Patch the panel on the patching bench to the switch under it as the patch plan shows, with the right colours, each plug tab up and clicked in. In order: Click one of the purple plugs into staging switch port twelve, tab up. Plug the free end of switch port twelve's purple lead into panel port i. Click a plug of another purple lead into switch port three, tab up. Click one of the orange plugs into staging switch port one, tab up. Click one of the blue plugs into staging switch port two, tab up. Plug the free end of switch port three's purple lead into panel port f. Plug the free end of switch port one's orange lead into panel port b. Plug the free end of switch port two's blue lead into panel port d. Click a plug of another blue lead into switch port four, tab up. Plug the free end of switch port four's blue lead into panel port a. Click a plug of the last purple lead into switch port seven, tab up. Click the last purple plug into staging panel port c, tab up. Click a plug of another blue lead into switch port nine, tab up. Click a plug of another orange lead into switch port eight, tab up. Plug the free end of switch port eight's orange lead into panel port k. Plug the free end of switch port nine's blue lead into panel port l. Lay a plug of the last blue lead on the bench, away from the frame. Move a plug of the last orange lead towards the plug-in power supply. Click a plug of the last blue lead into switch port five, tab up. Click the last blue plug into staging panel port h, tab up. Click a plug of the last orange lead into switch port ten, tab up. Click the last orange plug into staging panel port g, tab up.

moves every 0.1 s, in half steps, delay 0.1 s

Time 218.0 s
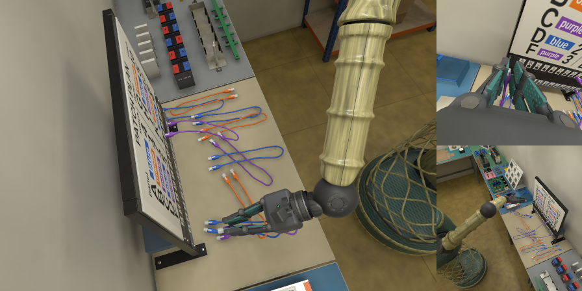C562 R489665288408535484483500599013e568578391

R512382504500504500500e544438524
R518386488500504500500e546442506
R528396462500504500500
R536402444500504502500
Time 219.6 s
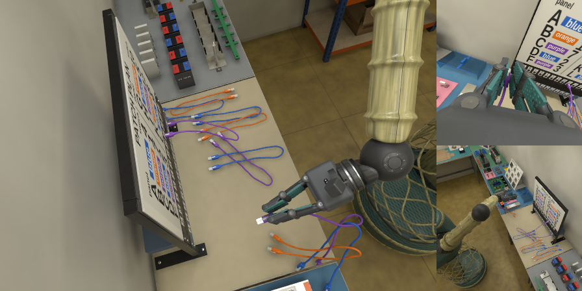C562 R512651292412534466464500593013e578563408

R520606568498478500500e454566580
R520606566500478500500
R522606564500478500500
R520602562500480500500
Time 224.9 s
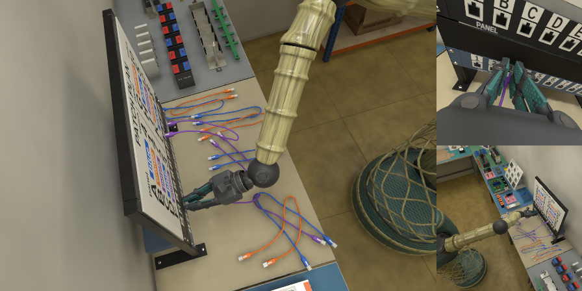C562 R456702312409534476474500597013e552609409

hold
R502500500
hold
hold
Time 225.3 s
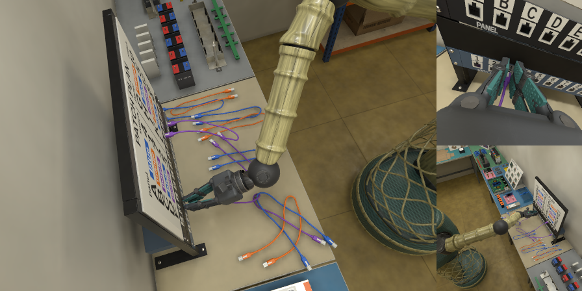C562 R456702312409533476474500597013e552609410

R502500498500500500512
hold
hold
hold
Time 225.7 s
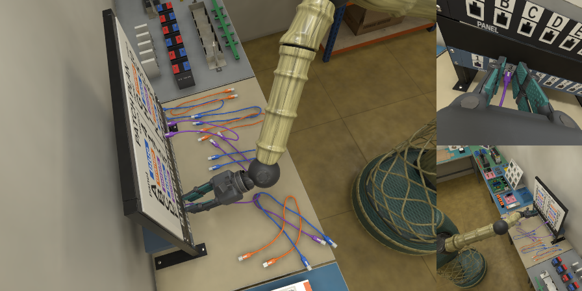C562 R456703312409533476474500597025e552609410

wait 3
R510492500
R518484502
R528478506
R536476510e510470518
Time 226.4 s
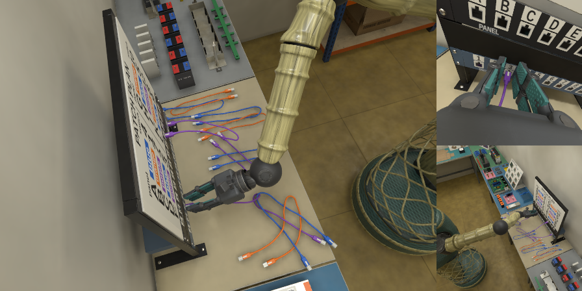C562 R459701313409533476474500597025e553607412

R536480510500498500500e508476520
R534488504500494500500e506484520
R544502486500490500500e504490508
R558512462500488500500
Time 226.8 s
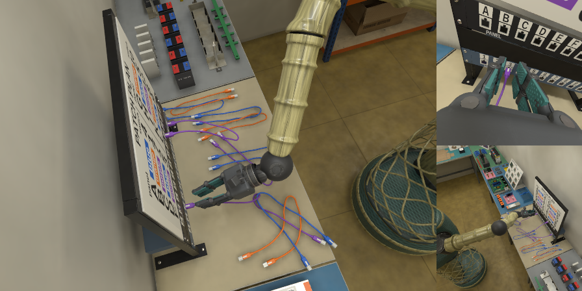C562 R467697314410533473471500596025e554602415

R568526434500488500500
R568538414500486500500
R566544406500486498500
R566546408500486498500e496526428
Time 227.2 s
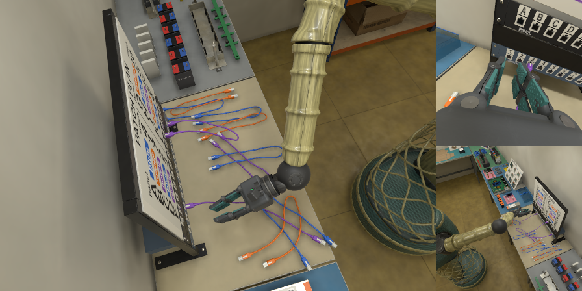C562 R481704299413534464462500593025e553607406

R566544410500486500500
R562542418502488500500
R546532440500492500500
R528518464500494500500
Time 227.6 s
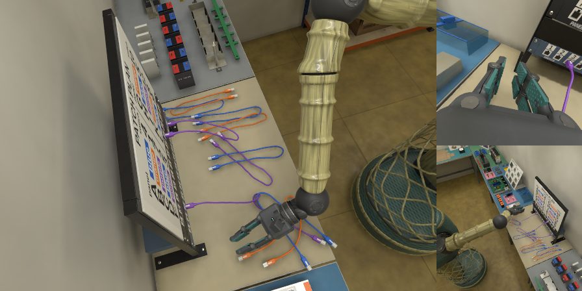C562 R493713281416534457454500589025e552613392

R514510484
R506502492
hold
R500500498
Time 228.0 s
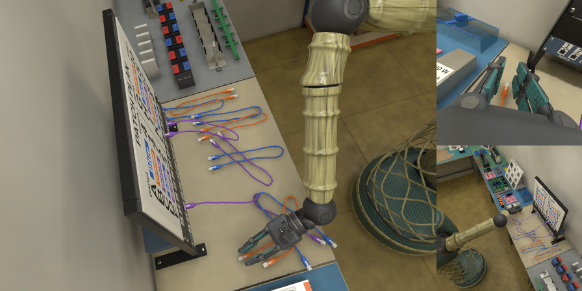C562 R496715277417534456453500588025e552614390

hold
hold
R500498502
hold
hold
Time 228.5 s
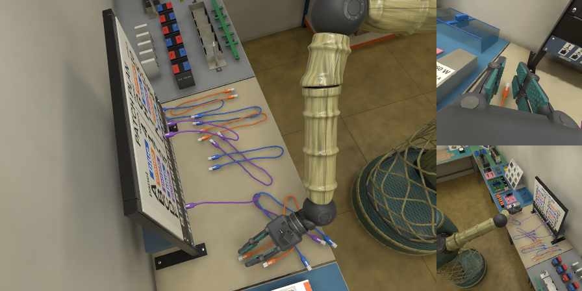C562 R496715277417534456452500588025e552614390

R500500500
hold
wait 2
R502506500500506498500
R504516504502512496500
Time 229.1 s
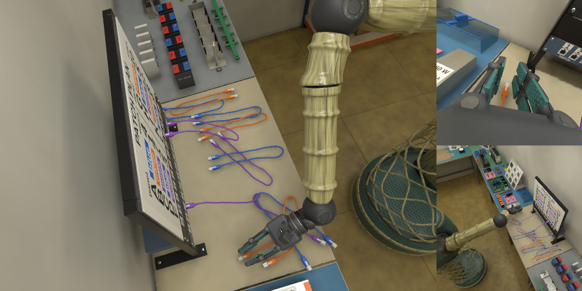C562 R496715277417535457454500589025e552614390

R504526508504516494500e504504472
R504532510504516494500e504508470
R504534508502512496500
R502534504
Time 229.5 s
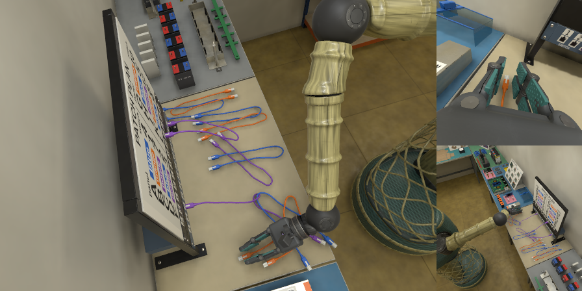C562 R497722279414539466463500593025e553616385

R502524500
R502512500
R502504500
R500502500
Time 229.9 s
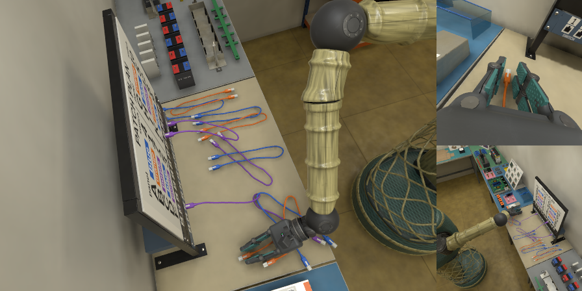C562 R497725279414539467464500593025e552619384

hold
hold
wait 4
R500500502
hold
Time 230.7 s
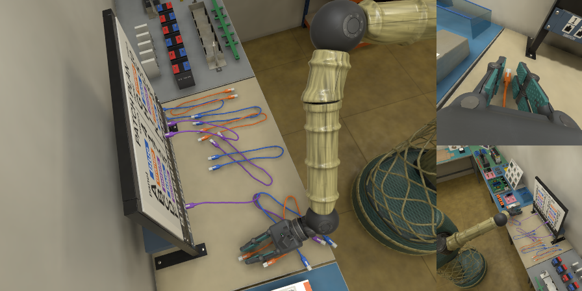C562 R497726279414539467464500593025e552619384

hold
hold
R500498498500500500475
hold
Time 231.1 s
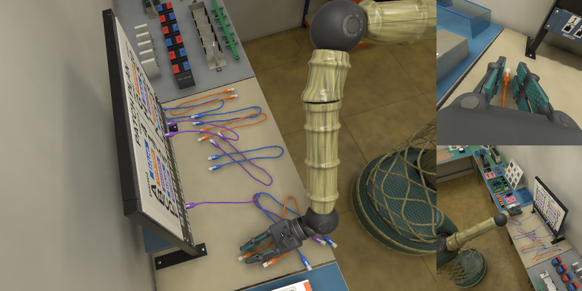C562 R497726279414539467464500593025e552619384

R502500500
hold
hold
R500500500
hold
